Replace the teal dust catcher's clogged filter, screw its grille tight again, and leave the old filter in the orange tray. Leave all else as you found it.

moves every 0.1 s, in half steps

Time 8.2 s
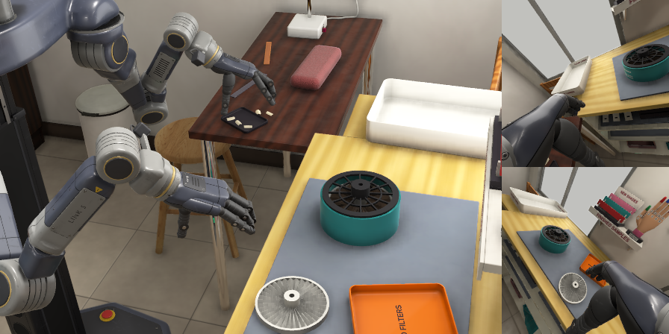C535 R474689480509599512599489511096t515488623i521606624m504606625r487607622l472604602e392697456 L488703608514598488402513488096t515512623i521394624m504394625r487393622l472396602e421718644

R498498500 L498498500
R498494500 L498494500
R498482500e500482500 L498482500e500482500
R498464500e500466500 L498466500e498466498
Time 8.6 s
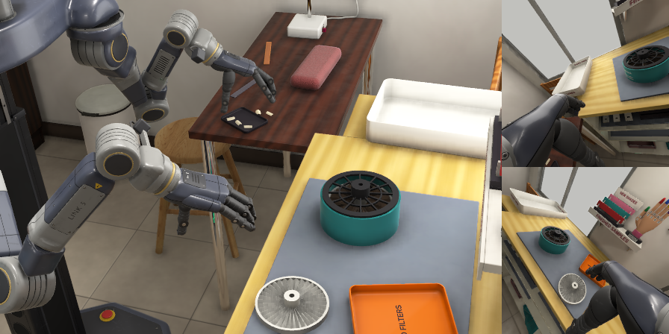C535 R475686480509599513599489511096t515488623i521606624m504606625r487607622l472604602e392695456 L488700608514598489402512488096t515512623i521394624m504394625r487393622l472396602e422716645

R496452500e502454500 L496452500e504454502
R496448500e504454498 L496448500e512450507
R498454500e502456500 L498452500e508454505
R498456500e502458500 L500456500e504456502
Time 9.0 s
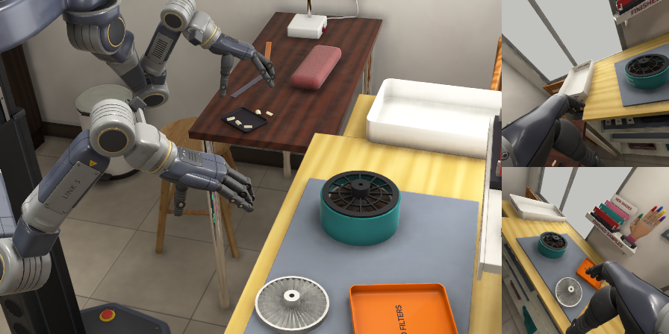C535 R474675480509599512599489511096t515488623i521606624m504606625r487607622l472604602e393685456 L488689608514598488402512488096t515512623i521394624m504394625r487393622l472396602e423706645

R498458500e500460500 L498458500e500460498
R498466500e496464502 L496466500e489468491
R496484500e494480502 L496484500e485482489
hold
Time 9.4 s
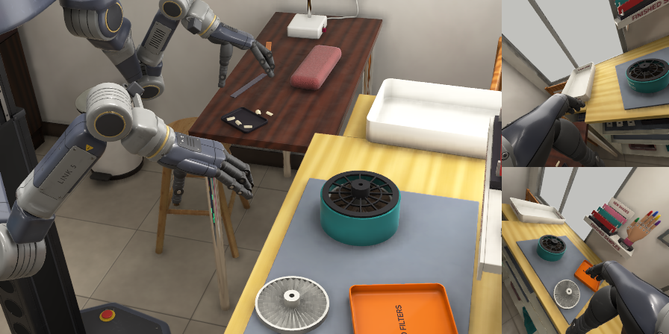C535 R474670480509599512599489511096t515488623i521606624m504606625r487607622l472604602e392678456 L488684608514598488402512488096t515512623i521394624m504394625r487393622l472396602e421699644

L498500500
hold
hold
hold
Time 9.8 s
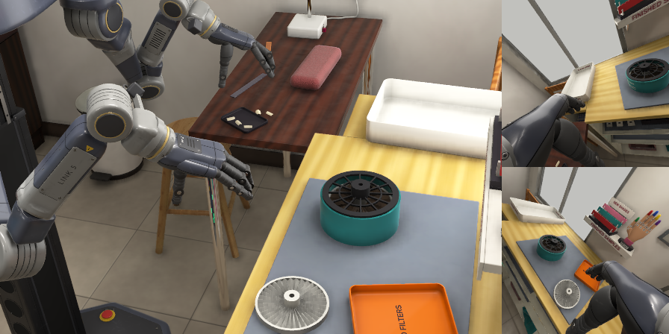C535 R474670480509599512599489511096t515488623i521606624m504606625r487607622l472604602e392678456 L488684608514598488402512488096t515512623i521394624m504394625r487393622l472396602e421699644

B505502503
B516507508
B529513514
B540518518
